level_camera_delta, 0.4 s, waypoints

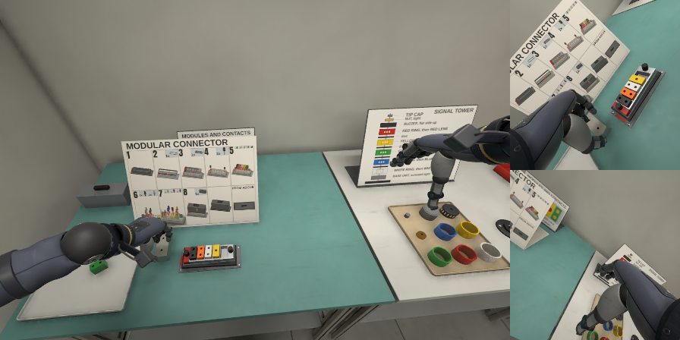R 326 318 310, 0 100 0, -10 0 99, 96, tips 15 -12 123, 21 106 124, 4 106 125, -13 107 122, -28 104 102. L -257 558 289, -1 100 -1, -33 -1 -94, 28, tips 15 -17 124, 15 -76 125, 7 -44 75, -10 -40 66, -22 -39 59. Base. Head -6 43. Camera 655, 0 68 73, 100 0 0

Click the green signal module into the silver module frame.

R500501500 L359521487500549499499t500500500i499499500m500500500r500500500l500500500 B500500500
